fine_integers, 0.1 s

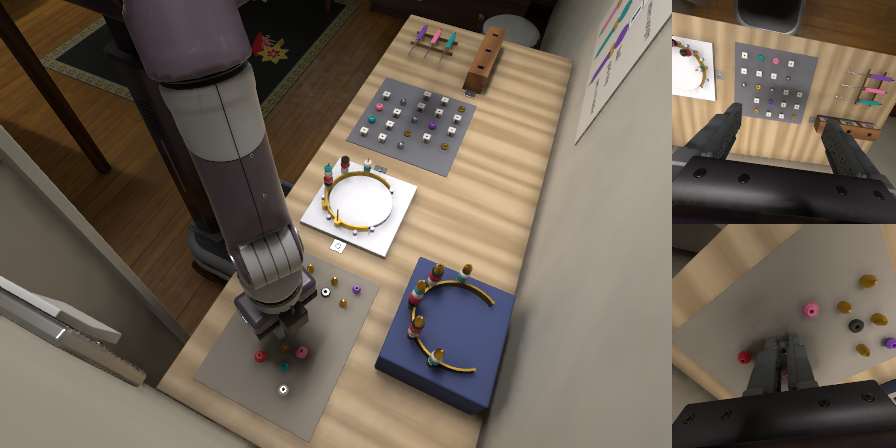R 372 -414 811, 0 0 -100, 38 92 0, 14. L 345 136 1062, 0 0 -100, 0 100 0, 94. Base. Camera 518 -566 1398, -22 49 -84, 90 44 3
37198,-41427,81120,-6134,-30771,32,1361,34525,13561,106167,-11,-31384,48,9400,0,0,0

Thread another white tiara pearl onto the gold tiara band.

36971,-40200,82603,-6128,-30746,21,780,34518,13571,106170,-13,-31389,56,9400,1,-22,6
